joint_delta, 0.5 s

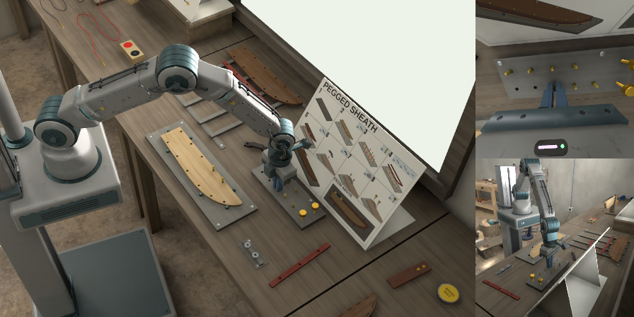R joints 23 55 4 84 -5 41 -30, 613 -211 830, 0 0 -100, 22 -98 0, 5. Torso joints 553. Base. Camera 128 -1191 2190, 23 62 -75, 94 -35 -1

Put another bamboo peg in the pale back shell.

R501487501504501509499495 B500500500
